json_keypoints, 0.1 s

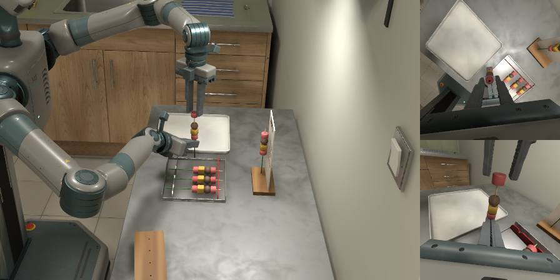R 638 -26 60, 54 72 -44, 80 -60 0, 2. L 638 -28 190, -1 -1 -100, 80 -60 0, 31. Base. Camera 695 -1573 1005, 0 86 -51, 100 2 3
{"right": {"points": [573.6, -112.1, 112.7, 629.8, -19.4, 60.1, 647.1, -32.3, 60.1]}, "left": {"points": [638.7, -27.4, 309.7, 658.4, -43.5, 189.7, 617.3, -12.6, 189.8]}, "base": [0.0, 0.0, 0.000]}

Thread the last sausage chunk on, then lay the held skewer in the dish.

{"right": {"points": [573.8, -111.8, 111.8, 630.7, -19.8, 58.9, 646.6, -31.8, 59.0]}, "left": {"points": [638.2, -28.0, 317.4, 658.3, -44.2, 197.5, 617.3, -13.3, 197.4]}, "base": [0.0, 0.1, 0.000]}
